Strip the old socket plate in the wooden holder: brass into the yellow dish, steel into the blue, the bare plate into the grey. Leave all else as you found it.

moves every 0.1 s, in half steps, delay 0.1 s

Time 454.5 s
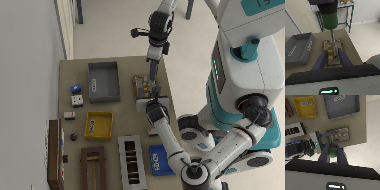C553 R529763475500600500526500597029e562688543 L525802485489551585599500512050e558750359

R498504500500436500500
R498504502500406500500
R498504502500388500500
R498504502500382500500e473532514
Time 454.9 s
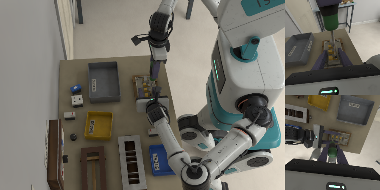C553 R529763475500600500473500596029e558692544 L525802485489551585599500512050e558750359

R496504502500382500500
R496504502500382500500
R496504502500382498500e477532510
R496504502498382498500
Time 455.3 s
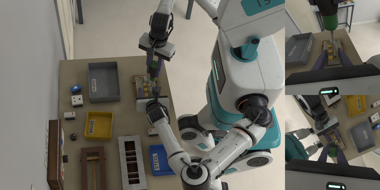C553 R529763475499600500408499539029e552699546 L525802485489551585599500512050e558750359

R496504502500382500500
R498504500500382500500e482532502
R496504500500386498500
R496504500500406498500
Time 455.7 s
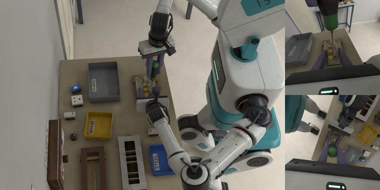C553 R529763475499600500412499453029e548705547 L525802485489551585599500512050e558750359

R498502500500432498500
R500498500500462500500
R500494500500496500500
R500494502500548498500e510480501
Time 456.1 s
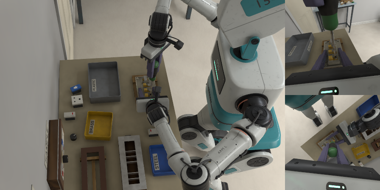C553 R529763475499600500438500421029e546710547 L525802485489551585599500512050e558750359

R500498502500594498500
R500498500500612500500
R500500500500616500500
R500500500498616500500e524466500
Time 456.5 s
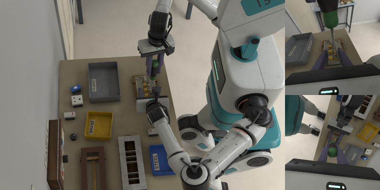C553 R529762475500600500402500480029e548705547 L525802485489551585599500512050e558750359

R500500500498616502500
R500500500500616500500
R500500500500616500500
R498500498500616500500e527466488
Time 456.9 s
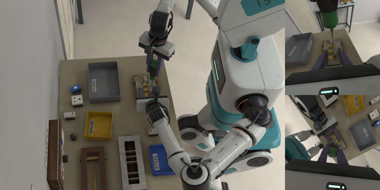C553 R529762475500600500423500564029e553698547 L525802485489551585599500512050e558750359

R500500498500616500500
R498500498500616500500
R498500500500616500500
R498500500500616500500e534466479
